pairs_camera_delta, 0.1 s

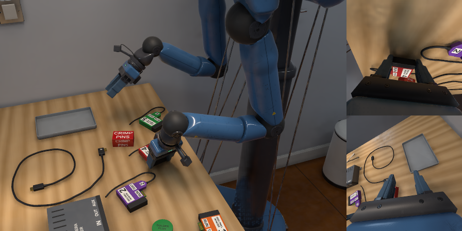R -230 -90 1373, -70 71 10, -24 -36 90, 50. L -48 148 1248, -24 56 80, -84 30 -46, 59. Base. Camera 1650, 1 -83 -56

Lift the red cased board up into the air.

R: position x=+0 y=+0 z=+0 | L: position x=+0 y=-20 z=-12 rotation rx=+0.2 ry=+0.0 rz=+0.1 grip=-10 | base forward=+0 left=+0 turn_left=+0.0
